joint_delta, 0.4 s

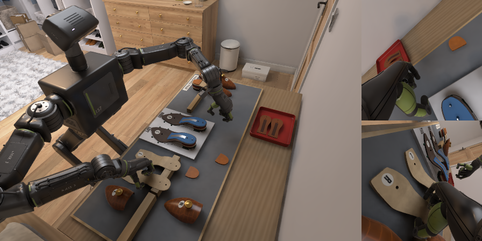R joints 81 68 -95 129 79 -38 -42, 400 -156 32, 45 2 -89, -6 100 -1, 30, tips 15 16 109, 15 78 110, 7 44 73, -10 40 64, -21 39 59. L joints 94 48 -92 94 76 -75 47, 542 232 93, -24 1 -97, -97 1 24, 27, tips 16 -18 106, 16 -76 108, 6 -44 74, -9 -40 66, -22 -39 59. Torso joints 327. Base. Camera 757 -474 775, -37 62 -69, 88 47 -5

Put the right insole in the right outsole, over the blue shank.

R499499499498501501497502t499498503i500502503m500500496r500500497l501501497 L500499500499500500500499t500500500i500500500m500500500r500500500l500500500 B500500500
